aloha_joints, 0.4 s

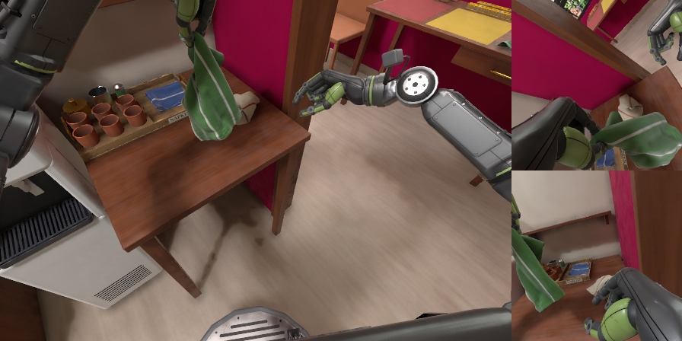R joints 46 57 -40 97 105 -44 19, 538 -181 189, -5 80 -59, 97 18 17, 11, tips 15 28 124, 15 65 126, 7 44 74, -10 40 66, -22 39 60. L joints 91 14 -52 85 54 -98 10, 568 36 339, 22 24 -94, -77 64 -2, 0, tips 16 -38 124, 18 -52 124, 7 -45 63, -10 -43 56, -22 -42 51. Torso joints 374. Base. Head -8 52. Camera 98 -12 536, 61 -8 -79, -14 -99 0
[1.582, 0.238, -0.907, 1.476, 0.934, -1.713, 0.180, 0.00, 0.016, -0.038, 0.124, 0.018, -0.052, 0.124, 0.007, -0.045, 0.063, -0.010, -0.043, 0.056, -0.022, -0.042, 0.051, 0.807, 0.993, -0.690, 1.692, 1.840, -0.766, 0.338, 0.12, 0.015, 0.028, 0.124, 0.015, 0.065, 0.126, 0.007, 0.044, 0.074, -0.010, 0.040, 0.066, -0.022, 0.039, 0.060, 0.374, 0.000, 0.000, 0.000, -0.140, 0.908]

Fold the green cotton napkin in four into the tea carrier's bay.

[1.582, 0.237, -0.907, 1.475, 0.934, -1.713, 0.180, 0.00, 0.016, -0.049, 0.119, 0.019, -0.041, 0.120, 0.007, -0.045, 0.063, -0.010, -0.044, 0.056, -0.021, -0.042, 0.051, 0.807, 0.993, -0.690, 1.692, 1.839, -0.766, 0.338, 0.12, 0.015, 0.028, 0.124, 0.015, 0.065, 0.126, 0.007, 0.044, 0.074, -0.010, 0.041, 0.066, -0.021, 0.039, 0.060, 0.374, 0.000, 0.000, 0.000, -0.142, 0.907]
